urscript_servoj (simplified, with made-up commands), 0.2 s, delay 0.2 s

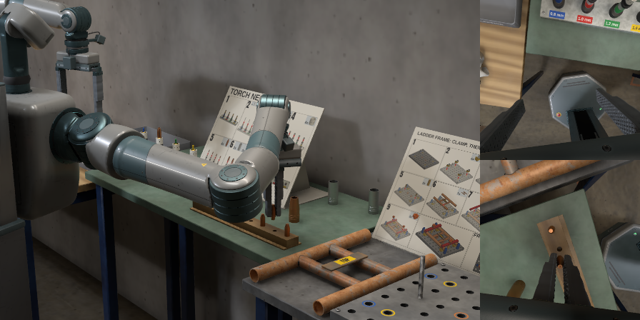R joints 122 102 -105 124 -86 107 -22, 337 -570 74, 0 0 -100, -72 70 0, 12. L joints 134 34 -99 127 129 -82 87, 383 119 241, 0 0 -100, 0 -100 0, 128. Torso joints 603. Base. Camera -1234 -1517 757, 80 53 -29, 55 -83 -1
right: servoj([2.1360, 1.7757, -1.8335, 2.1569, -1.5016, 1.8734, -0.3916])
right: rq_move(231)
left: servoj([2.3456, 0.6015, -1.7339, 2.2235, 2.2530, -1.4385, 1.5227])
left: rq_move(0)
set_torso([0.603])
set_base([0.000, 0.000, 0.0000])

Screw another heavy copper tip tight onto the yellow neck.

right: servoj([2.1286, 1.5473, -1.7439, 2.2031, -1.3306, 1.8684, -0.8724])
right: rq_move(240)
set_base([0.000, 0.000, -0.0002])
